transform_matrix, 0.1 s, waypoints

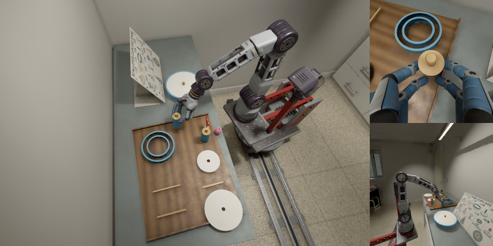R 814 -10 101, 58 10 -81, 18 -98 1, 39, tips 18 -27 147, 18 28 147, -18 15 144, -18 -15 144. Base. Camera 1014 509 1001, -20 -46 -87, -91 42 -1
matrix: 0.798 0.181 0.575 0.814 0.150 -0.983 0.101 -0.010 0.584 0.006 -0.812 0.101; gripper: 0.039; thumb: 0.018 -0.027 0.147; index: 0.018 0.028 0.147; middle: -0.018 0.015 0.144; ring: -0.018 -0.015 0.144
base: 0.000 0.000 0.000

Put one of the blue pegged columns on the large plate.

matrix: 0.798 0.181 0.574 0.814 0.150 -0.983 0.102 -0.010 0.583 0.005 -0.812 0.112; gripper: 0.025; thumb: 0.018 -0.023 0.146; index: 0.018 0.022 0.146; middle: -0.018 0.022 0.146; ring: -0.018 -0.022 0.146
